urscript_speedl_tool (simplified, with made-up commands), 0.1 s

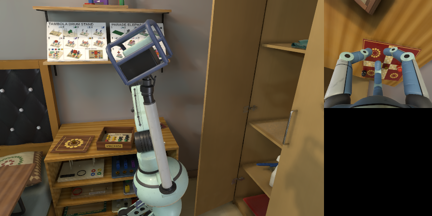R -156 770 1671, 0 100 0, -16 0 99, 32, tips 0 -24 147, 20 12 147, -21 12 147. Base. Camera 858, 0 36 93, 100 -1 0

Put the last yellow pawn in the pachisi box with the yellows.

speedl(in_tool([-0.191, 0.120, 0.047, 0.00, 0.00, 0.00]), a=5)
rq_move(199)
set_thumb([0.000, 0.000, 0.000])
set_index([0.000, 0.000, 0.000])
set_middle([0.000, 0.000, 0.000])
set_base([0.000, 0.000, 0.00])
